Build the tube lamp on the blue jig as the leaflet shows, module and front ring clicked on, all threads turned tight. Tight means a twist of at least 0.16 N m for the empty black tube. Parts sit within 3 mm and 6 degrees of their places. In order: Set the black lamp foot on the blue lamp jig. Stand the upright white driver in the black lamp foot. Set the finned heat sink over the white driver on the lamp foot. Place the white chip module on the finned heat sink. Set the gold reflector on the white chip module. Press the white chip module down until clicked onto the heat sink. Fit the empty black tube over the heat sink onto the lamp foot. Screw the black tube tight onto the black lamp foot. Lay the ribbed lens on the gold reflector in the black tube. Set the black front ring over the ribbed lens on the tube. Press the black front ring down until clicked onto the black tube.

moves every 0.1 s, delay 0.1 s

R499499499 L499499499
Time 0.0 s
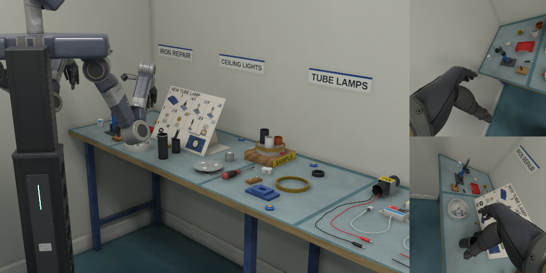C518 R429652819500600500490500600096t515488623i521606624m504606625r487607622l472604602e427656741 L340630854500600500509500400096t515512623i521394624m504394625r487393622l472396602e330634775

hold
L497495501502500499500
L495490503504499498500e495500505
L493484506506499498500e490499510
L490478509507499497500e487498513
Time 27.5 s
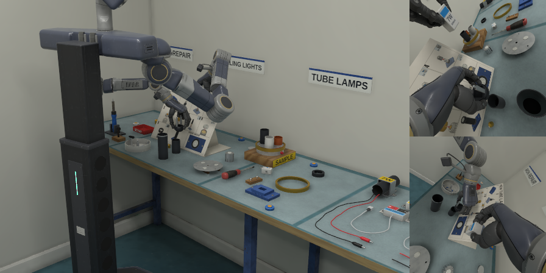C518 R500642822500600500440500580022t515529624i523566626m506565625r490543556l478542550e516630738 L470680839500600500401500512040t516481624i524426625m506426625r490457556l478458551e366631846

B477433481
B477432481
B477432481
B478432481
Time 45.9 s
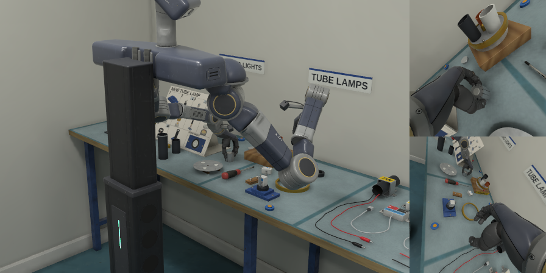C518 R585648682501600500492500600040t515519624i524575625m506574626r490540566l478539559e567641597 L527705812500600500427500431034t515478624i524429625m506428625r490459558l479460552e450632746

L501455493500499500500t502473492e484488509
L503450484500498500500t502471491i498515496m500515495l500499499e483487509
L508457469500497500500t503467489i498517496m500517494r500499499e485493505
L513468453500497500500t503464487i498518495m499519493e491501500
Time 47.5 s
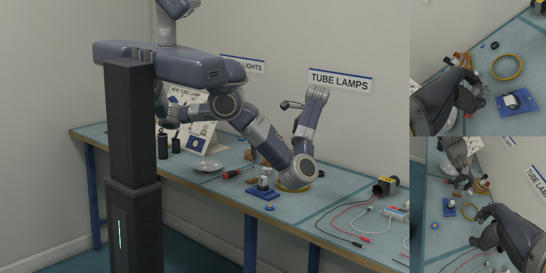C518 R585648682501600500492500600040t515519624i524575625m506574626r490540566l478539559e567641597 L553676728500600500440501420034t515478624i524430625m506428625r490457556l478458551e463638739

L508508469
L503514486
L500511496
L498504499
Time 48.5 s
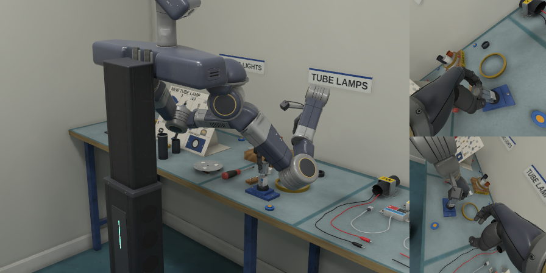C518 R585648682501600501492500600040t515519624i524575625m506574626r490540566l478539559e567641597 L556681716500600500441500419034t515478624i524430625m506428625r490457556l478458551e472639733

hold
hold
hold
L499500499
L499502499
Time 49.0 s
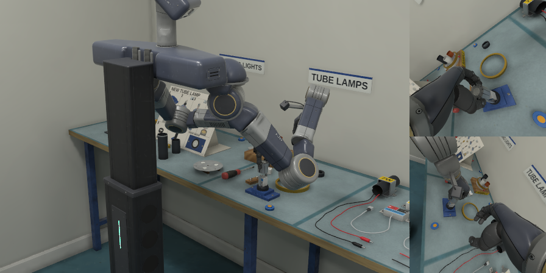C518 R585648682501600500492500600040t515519624i524575625m506574626r490540566l478539559e567641597 L556681717500600500441500419034t515478624i524430625m506428625r490457556l478458551e471639733

L500504499
L500505499
L499505499
L499505500
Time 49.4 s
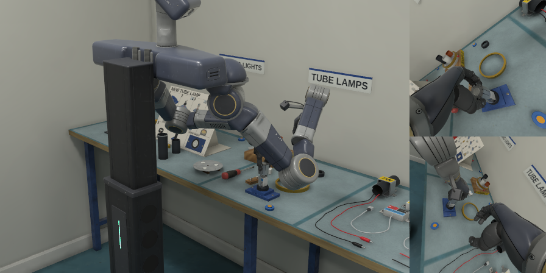C518 R585648682501600501492500600040t515519624i524575625m506574626r490540566l478539559e567641597 L557683717500600500441500419034t515478624i524430625m506428625r490457556l478458551e471640733

L499505500
L498504500
L498504500i497519494
hold
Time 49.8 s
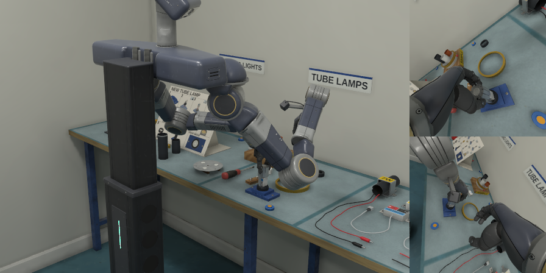C518 R585648682501600501492500600040t515519624i524575625m506574626r490540566l478539559e567641597 L557685717500600500441500419034t515478624i524430625m506428625r490457556l478458551e471641732

hold
hold
L499499500500500500500
hold
hold
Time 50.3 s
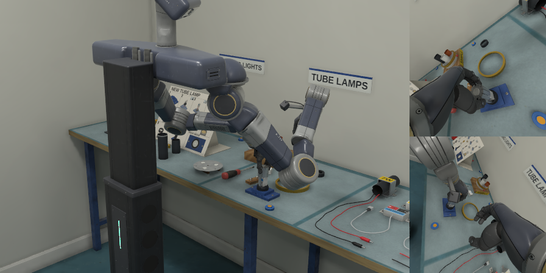C518 R585648682501600501492500600040t515519624i524575625m506574626r490540566l478539559e567641597 L557685717500600500441500419034t515478624i523430625m505429625r490457556l478458551e471641732

hold
L499500500t503469490i498516496m500516494
L499501500t501487497i499507499m500507498
L498501500t500501500i500499500m500499500
Lt500502500i500498500m500498500
Lt500503500i500497500m500497500
L499501499t500503500i500496500m500496500
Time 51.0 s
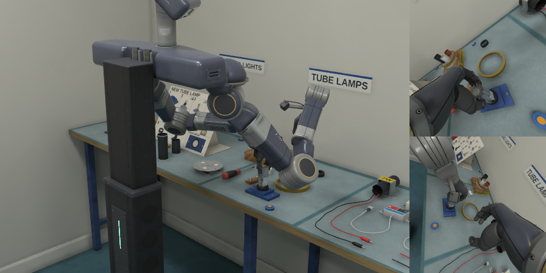C518 R585648682501600501492500600040t515519624i524575625m506574626r490540566l478539559e567641597 L557686717501600500441500419038t515480625i523428626m505427626r490457556l478458551e471641732

Lt500505500i500494500m500495500r500501504l500501503
Lt500503500i500497500m501497500
Lm501499500r500502507l501502506
Lt500499500
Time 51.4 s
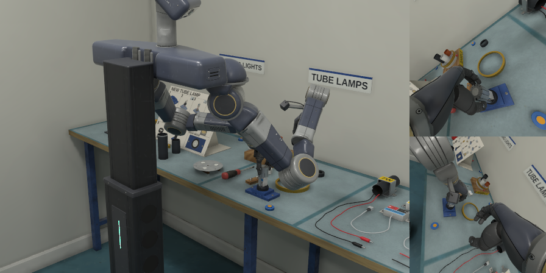C518 R585648682501600500492500600040t515519624i524575625m506574626r490540566l478539559e567641597 L557686717500600500441500419047t515485624i523423626m505422626r490458559l478459553e471641732

Lt500502500i500498500m500498500r500500504l500500503
L499488500t500503500i501496500m500497500r500500502l500500502
L498475500t500502500i501498500m500498500r500500502l500500502
L492473500i500499500
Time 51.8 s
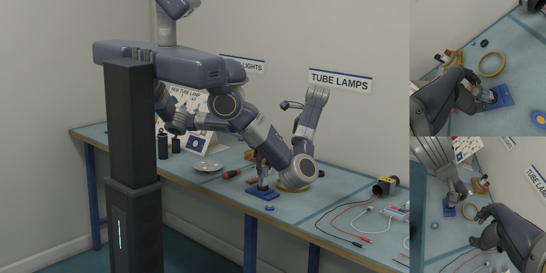C518 R585648682501600501492500600040t515519624i524575625m506574626r490540566l478539559e567641597 L557684717500600500441500419050t514486624i523421626m506421626r490459564l478460558e471641732

L484480501500499500500r500500502
L470488504500498500500e481503507
L455494506500497500500e466508507
L445497506500496500500e455512504
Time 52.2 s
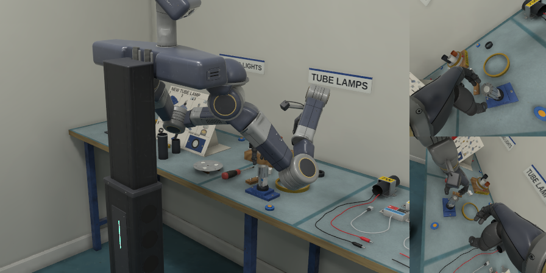C518 R585648682501600501492499600040t515519624i524575625m506574626r490540566l478539559e567641597 L550675717500600500442500418051t514487624i523420626m506420626r490459566l478461559e467640735

L440498506500495501500e449513500
L438498507500495501500e446510498
L438499507500495501500e443503498
L440500507500495501500e442495500
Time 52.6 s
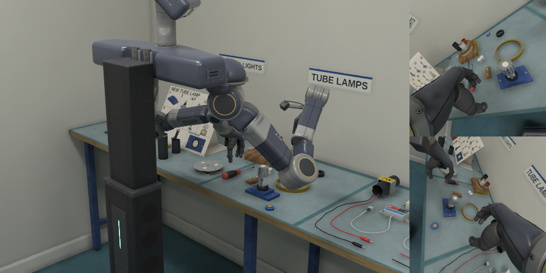C518 R585648682501600501491500600040t515519624i524575625m506574626r490540566l478539559e567641597 L528674720501600500447500415052t514487624i523420626m506420626r490459566l478460559e445645735

L443500506500496501500e443486503
L452500505500497501500
L464500503
L479500502
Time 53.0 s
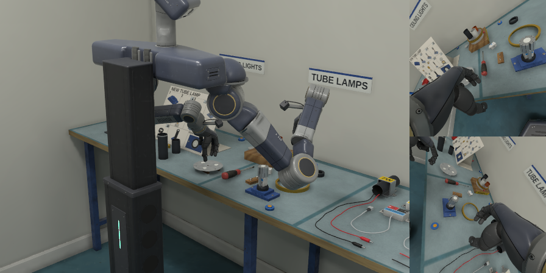C518 R585648682501600501492500600040t515519624i524575625m506574626r490540566l478539559e567641597 L503674723501600500453501412052t514487624i523420626m506420626r490459566l478460559e420640735

L492500500
hold
hold
L499500500
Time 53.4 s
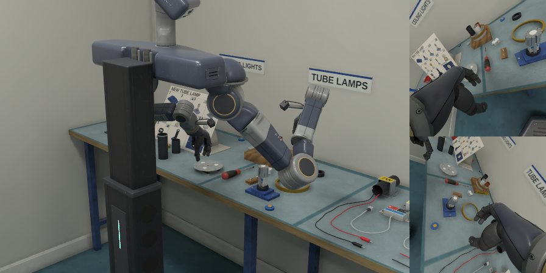C518 R585648682501600500492500600040t515519624i524575625m506574626r490540566l478539559e567640597 L496674723500600500454500411052t514487624i523420626m506420626r490459566l478460559e415637736

hold
Rt500499500i500501500
Rt500494501i499507501m500493496
Rt500484502i496518502m499478482
Rt500475500i495526500m500470462
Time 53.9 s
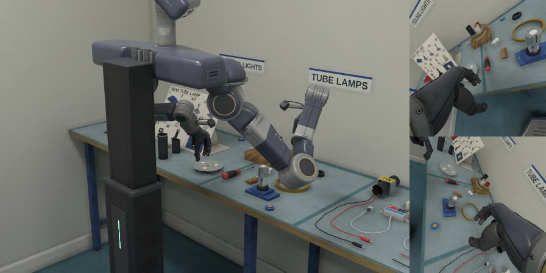C518 R585648682501600500492500600042t515518624i524576626m506573625r490540566l478539559e567640597 L496674723500600500454500411052t514487624i523420626m506420626r490459566l478460559e415637736

Rt500475498i494523497m500479461
Ri494513497m501492469
Rm501498487
Rm501498493
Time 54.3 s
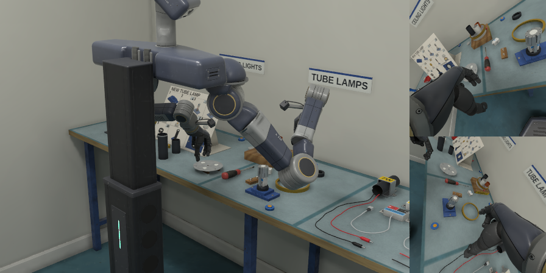C518 R585648682501600500492500600070t515489624i516605624m506544579r490540566l478539559e567640597 L496674723500600500454500411052t514487624i523420626m506420626r490459566l478460559e415637736

Rm500499496
Ri500502499m500500497
hold
hold
hold
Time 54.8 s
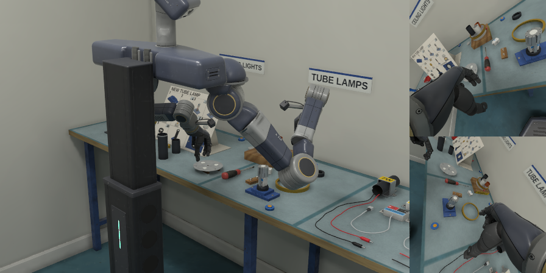C518 R585648682501600500492500600069t515488623i515602625m506543574r490540566l478539559e567640597 L496674723500600500454500411052t514487624i523420626m506420626r490459566l478460559e415637736

B501501501
B503505503
B505511506
B507516510
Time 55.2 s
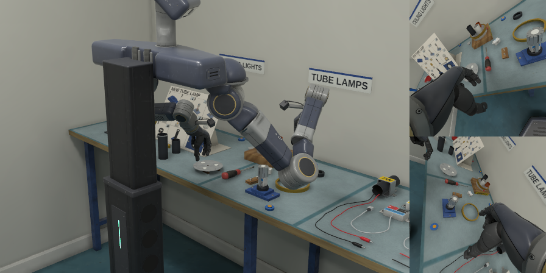C518 R584648684501600501491499600069t515488623i515601625m506543574r490540566l478539559e567640599 L495674724500600500454500411052t514487624i523420626m506420626r490459566l478460559e414637737

B510521513
B513526516
B515530518
B516535521
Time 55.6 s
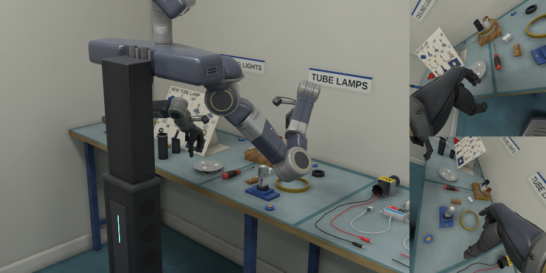C518 R579648697501600501487499599069t515488623i515601625m506543574r490540566l478539559e565640612 L489674735500600500458500409052t514487624i523420626m506420626r490459566l478460559e407637744

B518539524
B520543527
B522547529
B524551531
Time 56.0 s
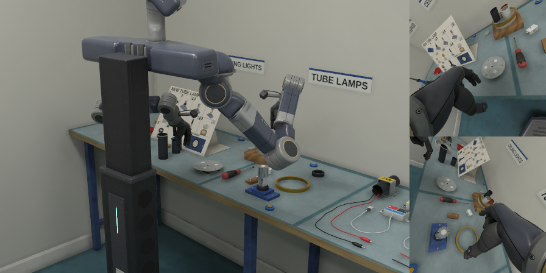C518 R569648723500600501480499598069t515488623i515601625m506543574r490540566l478539559e561640637 L476674754500600500464500407052t514487624i523420626m506420626r490459566l478460559e393637757

B525554533
B526557535
B527559536
B529561537
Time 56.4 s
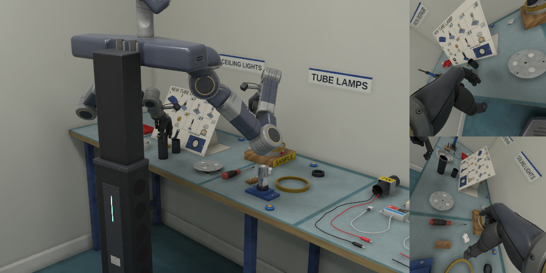C518 R548648763500600501469500595069t515488623i515601625m506543574r490540566l478539559e551640672 L452674783500600500475500403052t514487624i523420626m506420626r490459566l478460559e373637774

B529563538
B529565539
B530566540
R498499499500500500500 B530566541
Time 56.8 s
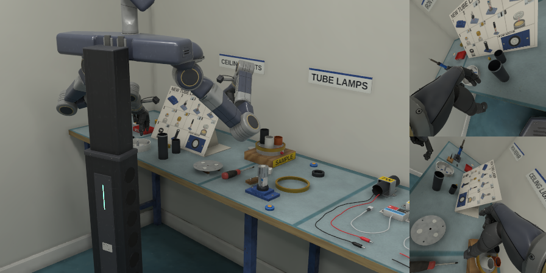C518 R525648796500600501459500591069t515488623i515601625m506543574r490540566l478539559e536640711 L428674806500600500485500401052t514487624i523420626m506420626r490459566l478460559e347637792

B530566540
B530566540
B530565540
B529564539
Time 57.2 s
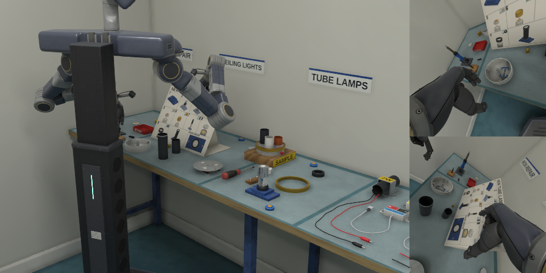C518 R489648838500600500447500585069t515488623i515601625m506543574r490540566l478539559e515640750 L391674834500600500499500400052t514487624i523420626m506420626r490459566l478460559e317637806

B528562538
B528560537
B527558535
B526555533
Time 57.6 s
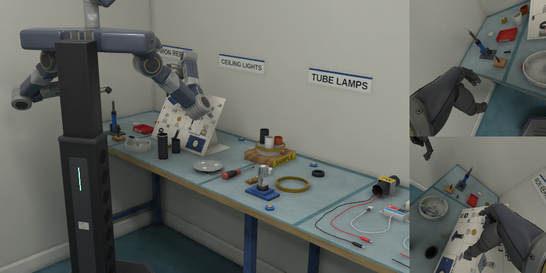C518 R455648868500600500437500578069t515488623i515602625m506543574r490540566l478539559e491640784 L358674852500600500511500401052t514487624i523420626m506420626r490459566l478460559e287637816

B524552532
B523549530
B521545528
B519541525
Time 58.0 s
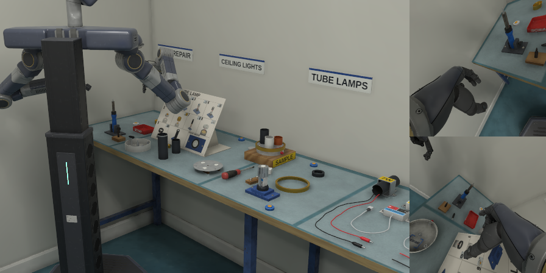C518 R424648890500600500430500572069t515488623i515602625m506543574r490540566l478539559e467640810 L329674865500600500521500402052t514487624i523420626m506420626r490459566l478460559e262637822

B517537522
B515532520
B513527517
B511523514
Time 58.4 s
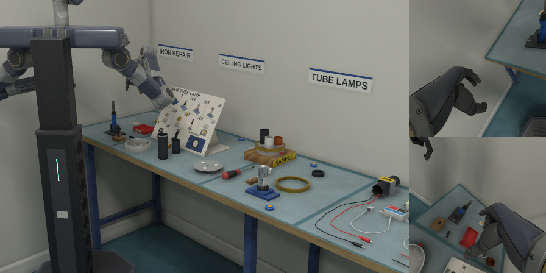C518 R402648903500600500426500567069t515488623i515602625m506543574r490540566l478539559e449640827 L308674872500600500527500404052t514487624i523420626m506420626r490459566l478460559e243637825

B509518511
B507513508
B504507505
hold
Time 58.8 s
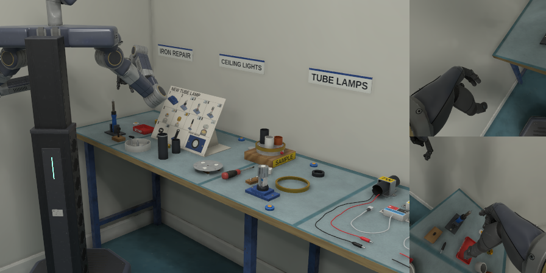C518 R392648908500600500424500565069t515488623i515602625m506543574r490540566l478539559e439640836 L299674874500600500530500405052t514487624i523420626m506420626r490459566l478460559e234637826

hold
hold
hold
hold
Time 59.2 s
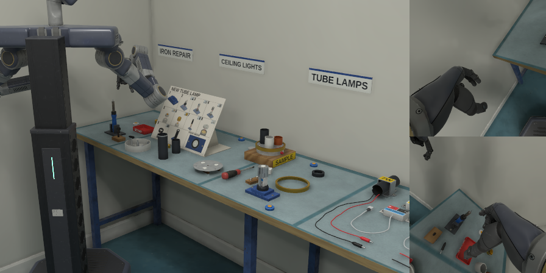C518 R392648908500600501423499564069t515488623i515602625m506543574r490540566l478539559e439640836 L299674874500600500530500405052t514487624i523420626m506420626r490459566l478460559e233637826

hold
hold
hold
hold
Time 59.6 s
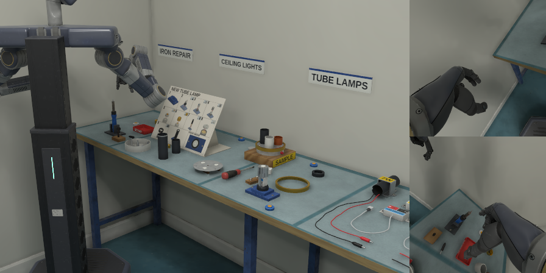C518 R391648909500600501423500564069t515488623i515602625m506543574r490540566l478539559e439640836 L299674875500600500530500405052t514487624i523420626m506420626r490459566l478460559e233637826

hold
hold
hold
hold
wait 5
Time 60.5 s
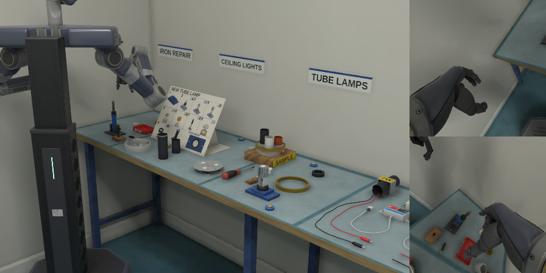C518 R391648908500600501423500564070t515488623i515602625m506543574r490540566l478539559e439640836 L299674875500600500530500405052t514487624i523420626m506420626r490459566l478460559e233637826

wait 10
R500496505500502500500t500510502i500495501
R501494512500504500500t500516501i500488501
R503506522500508500500t500515498
R504523532500511500500t500511494i500494499
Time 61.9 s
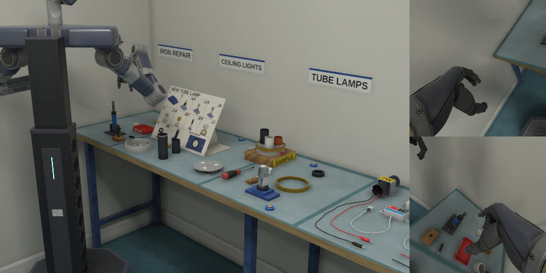C518 R392647913500600501426500568053t515500625i515593627m506543574r490540566l478539559e439639838 L299674874500600500530500405052t514487624i523420626m506420626r490459566l478460559e233637826

R505535538500515500500t500510488i500494491
R505540542501519500500t501511485i500491485
R505542543501522500500t500505491i501490483
R505543542501523500500t500504493i500497492e486502512
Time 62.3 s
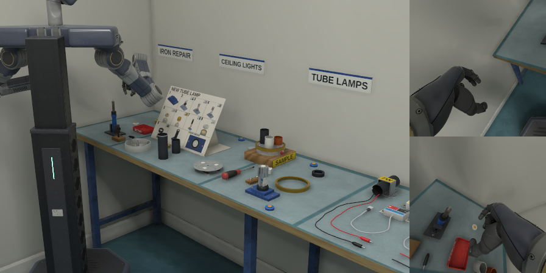C518 R393660928500600500442500581036t516512614i515583619m506543574r490540566l478539559e434641842 L299674875500600500530500405052t514487624i523420626m506420626r490459566l478460559e233637826

R505544541501523499500t500501498i501498497
R506545541501523499500t500505499i500497501m500500499r500500499
R505546540501523500500t500501499i500498498m500501500r500501500
R504546538501521500500t500505499i500495498m500500499r500500499l501500499
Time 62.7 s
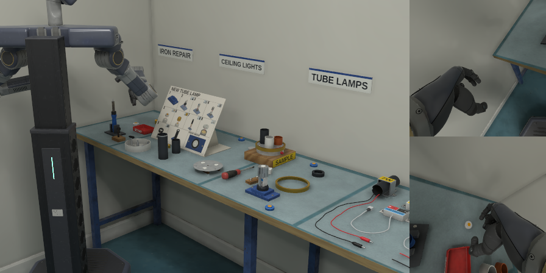C518 R396682949500600499477501597028t516517608i516577610m506543574r490540566l478539559e427641849 L299674874500600500530500405052t514487624i523420626m506420626r490459566l478460559e233637826

R503547530501517500500t501510498i502490497m500500497r500500497l501500497
R503546521502514499500t500499500i500501499m500500501r500500501l500500501
R502539510502509499500l500500501
R501528503501504500500m500500502r500500502
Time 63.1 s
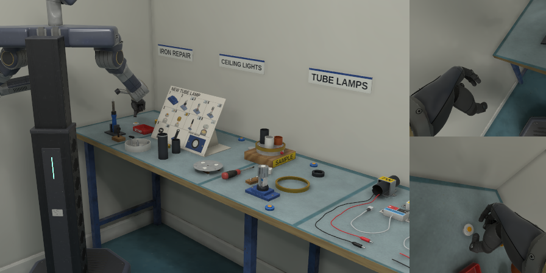C518 R397703961500600499501501600021t516522607i517573607m506543573r490540565l479539558e415638859 L299674875500600500530500405052t514487624i523420626m506420626r490459566l478460559e233637826

R501515499501502500500
hold
hold
hold
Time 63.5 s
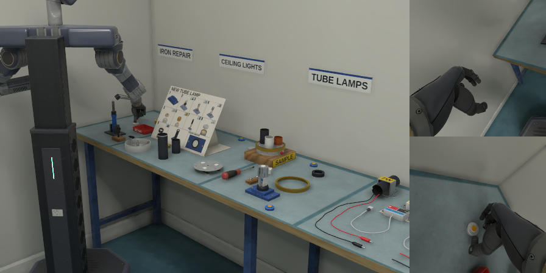C518 R397709961500600500503500600028t516517607i516577607m506544574r490540566l479539559e412638860 L299674874500600500530500405052t514487624i523420626m506420626r490459566l478460559e233637826

R500500499
R499503500
R498504500
R498504499
